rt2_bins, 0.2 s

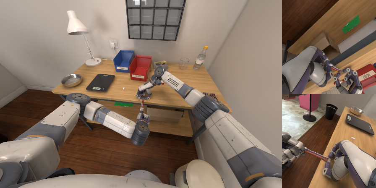R 573 61 737, -31 0 -95, -2 100 0, 7, tips 18 31 107, 18 61 108, 6 45 63, -10 43 56, -22 42 51. L 494 57 731, 100 1 7, -7 0 100, 0, tips 18 -38 106, 19 -51 107, 7 -45 63, -10 -42 56, -22 -42 51. Head 8 46. Camera 130 12 1248, 69 10 -71, 15 -99 0

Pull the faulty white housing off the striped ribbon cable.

0 128 128 128 128 128 128 233 128 123 130 127 134 130 128 128 128 128 128 128 128 128 128 128 128 128 128 128 128 255 128 128 128 128 128 128 128 128 128 128 128 128 128 128 128 128 128
